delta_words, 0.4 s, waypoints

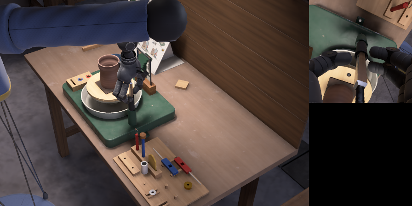R -99 1148 1376, 1 100 1, -59 2 -80, 29, tips 0 -27 158, 15 25 160, -15 25 160. Base. Camera 2106, 0 65 76, 100 0 0

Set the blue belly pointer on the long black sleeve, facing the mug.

R up 72 open 9t500493501i500509502m500509502 B500500500
